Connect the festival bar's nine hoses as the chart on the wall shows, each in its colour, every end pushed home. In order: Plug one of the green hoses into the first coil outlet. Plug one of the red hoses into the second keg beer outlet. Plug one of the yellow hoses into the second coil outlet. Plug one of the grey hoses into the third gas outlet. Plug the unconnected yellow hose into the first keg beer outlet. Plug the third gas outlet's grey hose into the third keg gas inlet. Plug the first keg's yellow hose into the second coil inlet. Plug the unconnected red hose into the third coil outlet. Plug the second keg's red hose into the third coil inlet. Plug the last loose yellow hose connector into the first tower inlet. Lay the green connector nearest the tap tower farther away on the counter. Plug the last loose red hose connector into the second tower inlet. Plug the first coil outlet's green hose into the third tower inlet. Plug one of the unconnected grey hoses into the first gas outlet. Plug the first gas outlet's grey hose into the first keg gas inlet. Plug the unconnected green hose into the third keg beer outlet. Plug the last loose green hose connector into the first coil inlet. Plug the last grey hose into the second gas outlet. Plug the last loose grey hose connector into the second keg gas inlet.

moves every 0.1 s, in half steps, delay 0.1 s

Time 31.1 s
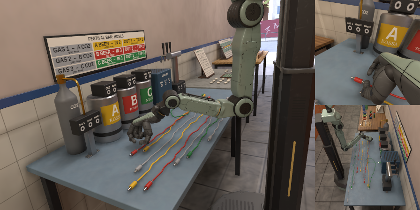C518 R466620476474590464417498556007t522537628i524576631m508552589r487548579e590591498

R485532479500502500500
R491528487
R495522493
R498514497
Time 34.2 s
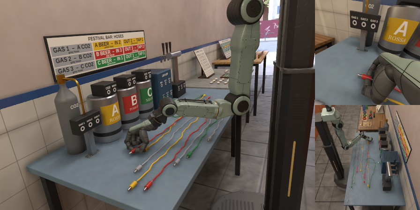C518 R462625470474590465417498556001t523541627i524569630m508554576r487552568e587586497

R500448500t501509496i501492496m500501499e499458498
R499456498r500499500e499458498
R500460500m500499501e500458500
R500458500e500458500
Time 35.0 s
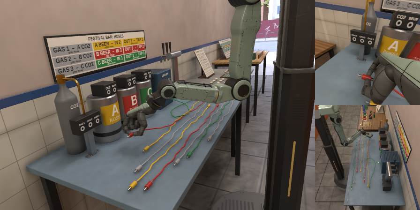C518 R462605471474590465417498556001t522541627i524569630m508554575r486552567e587568497

R500458500e500458500
R500458500e500458500
R500456500e500458500
R500456500e500458500
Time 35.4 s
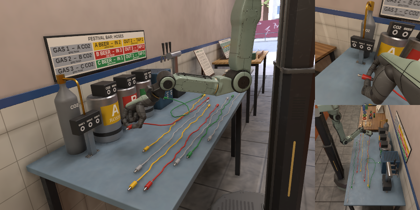C518 R462595471474590465417498556001t522541627i524569630m508554575r486552567e587558497

R500460500e500458500
R500462500e500458500
R500460500e500458500
R500462500e500458500
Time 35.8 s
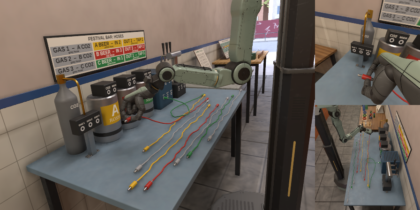C518 R462586471474590465417498556001t522541627i524569630m508554575r486552567e587549497

R500470500e500460500
R500482500e500474500
hold
hold
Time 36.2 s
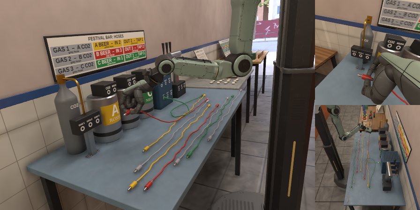C518 R462580471474590465417498556001t522541627i524569630m508554575r486552567e587541497

hold
hold
hold
hold
hold
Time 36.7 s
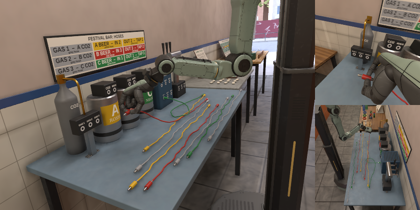C518 R462580471474590465417498556001t522541627i524569630m508554575r486552567e587541497

R505488511497504500500
R511478522491510501500
R510486532481520501500
R508500539474528501500
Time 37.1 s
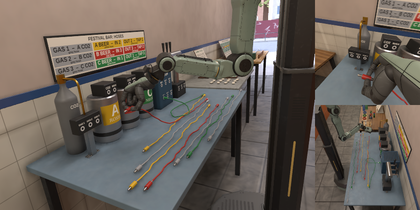C518 R463577474471588462421501561001t522541627i524569630m508554575r486552567e589541498

R505508548470532502500
R504510554467534502500t503510495i502490495m500500501r500500501
R504508561466536500500t503509496i502491496
R506504567466536497500t502510495i502490495
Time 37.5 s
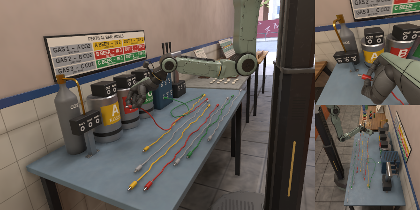C518 R464578484460577450438517576001t523541627i524569630m508554575r486552567e594541499

R509498575467536494500t501513495i502488494
R510494576470536492500t501510496i501490495
R513490580470536489500t502512495i502488494
R514486581472536488500t502514493i503486492
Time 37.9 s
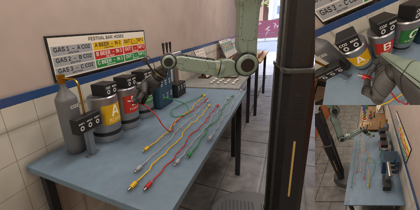C518 R465577500448565444462540583001t523541628i524570631m508554576r486552567e595541499

R516482582475536486500t502517492i503484491
R519478582476536483500t503519490i504482489
R522474583479536481500t503521489i502480487
R525472580480536480500t503521488i500480487
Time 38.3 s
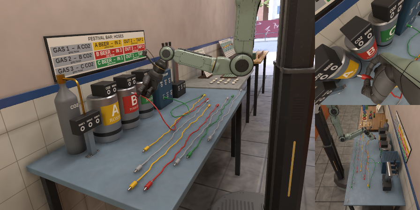C518 R469572519440560447490560579001t523542628i527569630m508554576r486552567e592541500

R526470577482538478500t504522488i504479488
R523468574485538479500
R518472566487534482500
R510478555490528485500
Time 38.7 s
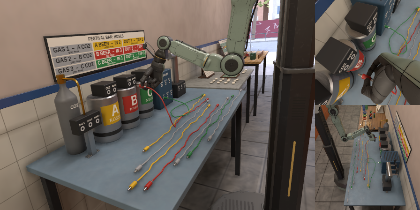C518 R474566536435562457521570569001t523542628i524569631m508554576r486552567e583541504

R497484541493520487500
R487490529497512492500
R484494519499506496500t503521489i504480488
R488498511t502517492i503484491m500501499r500501499
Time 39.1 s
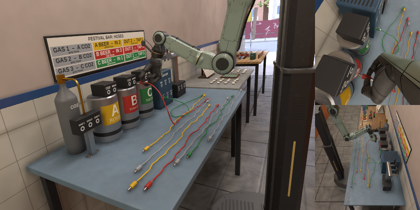C518 R473563544433565463535571561001t523542628i524569631m508554576r486552567e575539508

Rt502513494i502488494m500501498r500501498
R498498501t502511495i501490495m500500499
Ri499489495r501500500
Rm500499501
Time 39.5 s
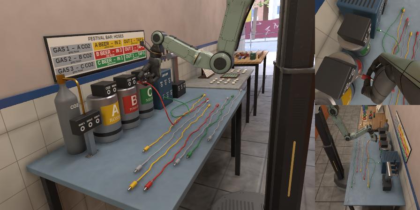C518 R472563545434565463535571561001t523541628i525569631m508555574r486552566e573539509

hold
hold
hold
hold
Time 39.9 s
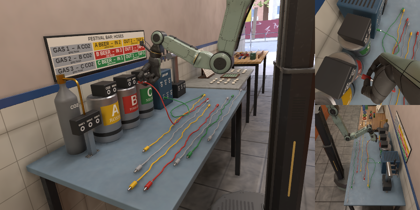C518 R472563545434565463535571562001t523541628i524569632m508554575r487553566e573539509

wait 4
R493502505
R489502508
R487500509
R489500508
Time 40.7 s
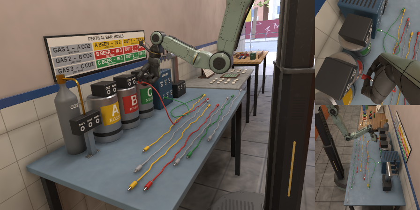C518 R471563546434565463535571562001t523541628i524569632m508554575r487553566e572538510

R490500507
R492500506
R492498503499500498500
R492496503498502497500
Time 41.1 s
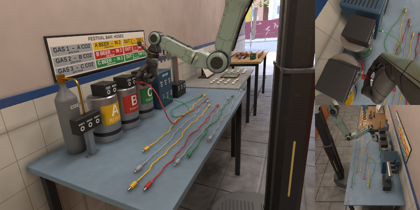C518 R468563548434565463535571561001t523541628i524569632m508554575r487553566e570538511

R492496503
R491498501t502513494i503487492m500500501r499499501
R491498504t502515493i503484491
R493498507t503517492i504482489
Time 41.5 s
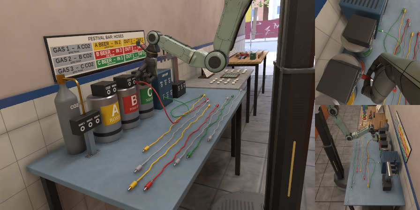C518 R468563548435566463537571560001t523541628i524569632m508554575r487552567e568537512

R492498506t503519490i504481487
R491500504t504521488i505479486
R491500504t504522488i505478486
hold
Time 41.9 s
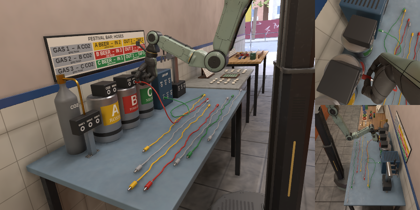C518 R467563549435566463537571560001t523542628i524569631m508554576r486552567e567537513

hold
hold
hold
hold
R494500499501502502500
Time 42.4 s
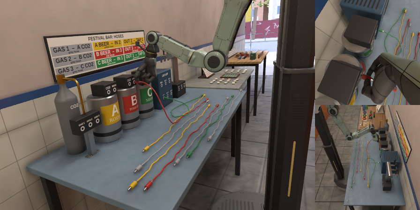C518 R467563549435566463537571560001t523542628i524569631m508554576r486552567e567537513

R490500500502504503500
R486496505
R480494510
R476496515
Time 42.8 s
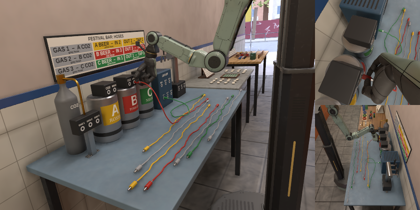C518 R466563549433566465537571560000t522542628i524569631m508554576r486552567e567537512

R473498517
R473496517
R476494515
hold
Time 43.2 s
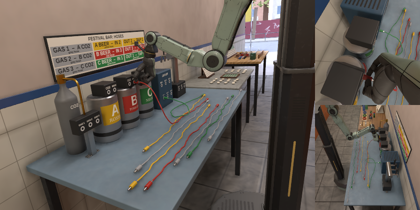C518 R464563550433566465538571560000t520542628i524569631m508554576r486552567e565536513

R478494511
R486496505
R497498500
R505498497
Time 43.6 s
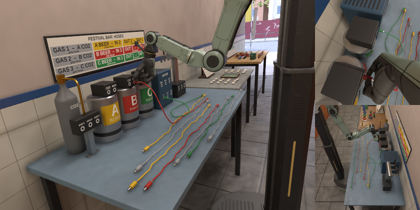C518 R465563550433565465538571560000t520542628i524569631m508554576r486552567e565536513

R507498495
R508498497t504522488
hold
hold
R503498498t501512495i502488494
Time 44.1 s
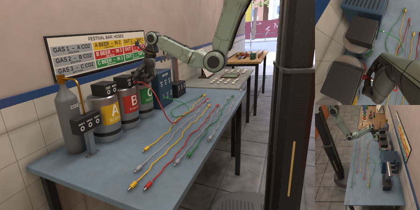C518 R465563550433565465537571560000t522542628i524569631m508554576r486552567e567537513

R502498499t501500500i500499500
R502498499t500499500i500501500
hold
R504498499t500500499i500500499
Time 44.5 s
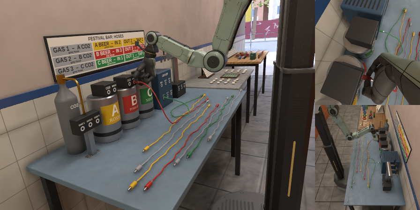C518 R465563550433565465537571560003t521540629i524571632m508554576r486552567e566537513

R510494500t500499499i500500499
R518488502t501495500i500504499m500500501r500500501
R525484504i500506499m500499506r500498505
R533480501t501498501i500504500m500498509r501497508
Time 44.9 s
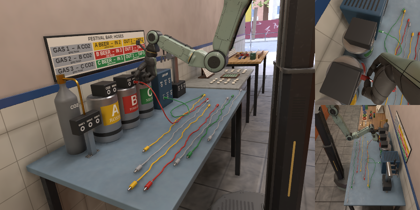C518 R467561550433565465537571560005t521539628i524572631m508554576r486552568e568537512

R544478493502498499500m500498509r501497508
R557478477508488501500m500500507r500499506
R566478458515478504500r500500504
R564484435518472504500m500501503r500500503
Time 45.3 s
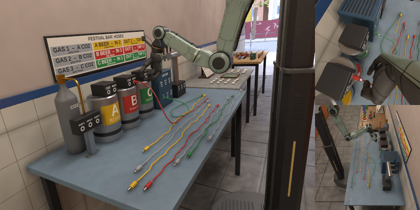C518 R477557548434566464534569564008t522536629i524576631m508552587r487548577e574539510

R555494419521468505500
R538502412523464505500
R523508408525462504500
R508514408525462504500
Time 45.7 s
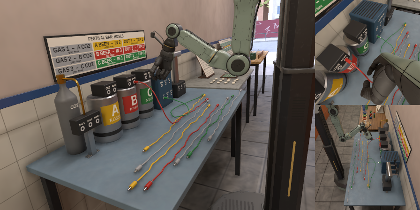C518 R489555532440570461515558580008t522537629i524576631m508553589r487548580e591541500

R501520411522462504500
R493524414521462505500
R487528416521460505500
R480534421521460505500
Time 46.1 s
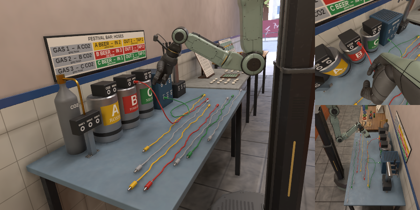C518 R490559512450576459489542590009t522537629i524576631m508553589r487548580e603541498

R476542429521460505500
R474550435522460507500
R474556443519460506500
R475564451519458506500
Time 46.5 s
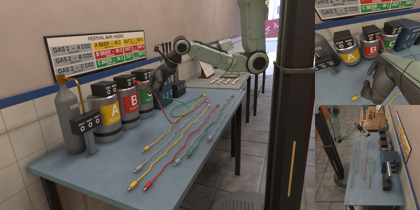C518 R486568496460582459460525588009t522537629i524576631m508553589r487548580e606541500

R478572462519458506500
R483582473517460507500
R488590484516462508500
R495600493515464507500
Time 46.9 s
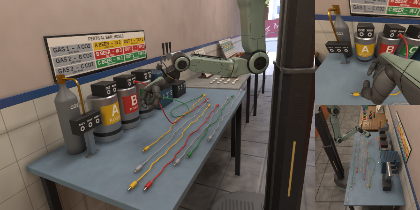C518 R481584486470587461433510574009t522537629i524576631m508553589r487548580e607541501

R500604500515468507500
R502596503512474506500
R502584503506482505500
R500564500502492503500
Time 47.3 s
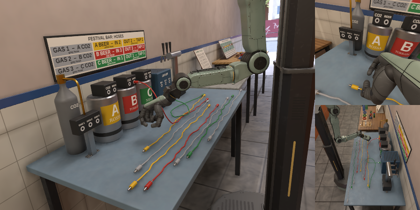C518 R481606485476590464417500555009t522537629i524576631m508553589r487548580e607541500

R498546497
R497528495
R498516497
hold
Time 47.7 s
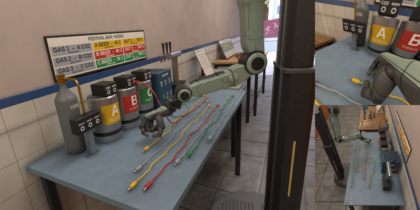C518 R481617484476590464415498552009t522537629i524576631m508553589r487548580e604541500

R500502500
hold
hold
hold
R493510490
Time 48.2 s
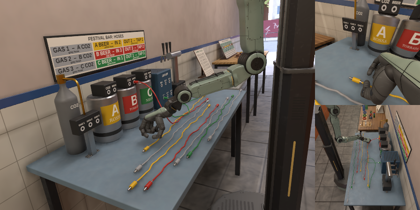C518 R481618484476590464415498552009t522537629i524576631m508553589r487548580e604541500

R485522479
R480532472
R479536473
R485534479
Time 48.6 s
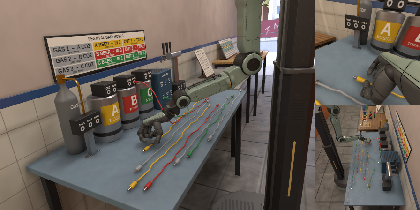C518 R478623480476590464415498552009t522537629i524576631m508553589r487548580e599541500

R491528487
R495520493
R498514497
hold
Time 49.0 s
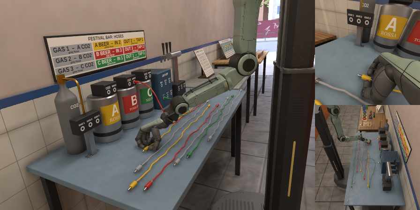C518 R475628477475590464415498552008t523537628i524576631m508553589r487548580e593541499

R500508500
hold
Ri499500500
Rt499500501i499498500
Rt499503501i500495500
R500506500
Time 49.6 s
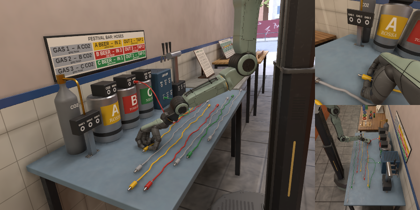C518 R475628477476590463415498552007t523538628i524575631m508553589r487548580e593541499

Ri501495500
Rt499497501i500499500
Rt500505498i501493496m500500498r500500498
Rt501514493i503485491m500499496r500500496
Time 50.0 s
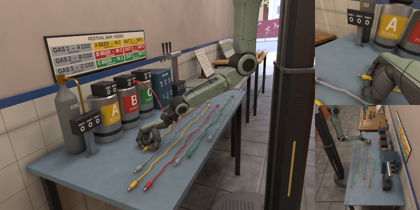C518 R475628477476590463415498552004t523539628i524571631m508553589r487548580e593541499

Rt502521490i504480488
Ri504482489m500500496r500500496
Rt502521490i503481489m500500496r500500497
Rm500500496r500500497
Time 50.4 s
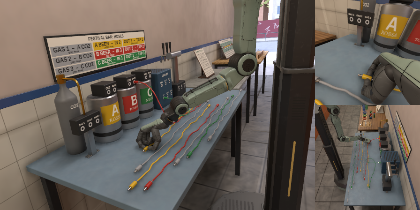C518 R475628477476590464415498552000t523541627i525568629m508552584r487548575e593541499

Ri504481489m500500496r500501497
Rm500500496r500501497
hold
R501506502m500501497r500501497
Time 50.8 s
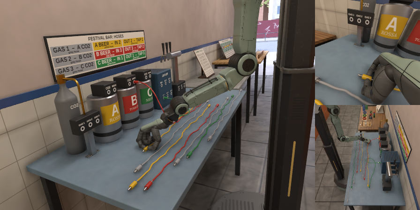C518 R475628477476590464415498552000t523541627i525568630m508552579r487549571e593541499

hold
hold
R503484505m500501498r500502499
R507458507499500498500
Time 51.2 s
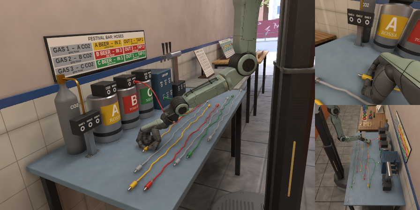C518 R476628477476590464415498552001t523541627i525568630m508553577r487550568e593541499

R513428508495506496500t503519490i504482490r500501499
R522410507491512491500t502516492i503486492
R529398509488518487500t503518491i504484491
R533396516486522483500t503520489i504482489
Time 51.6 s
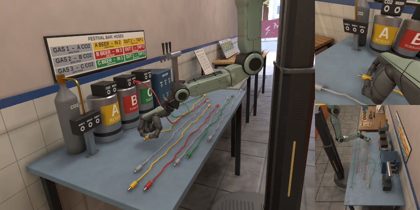C518 R479612478477589461418504558001t522541627i525569630m508554575r487552567e601541500

R539402524483524480500t503521488i504481488
R543408533482526478500
R547416545483528476500t503521489
R551426557484528474500
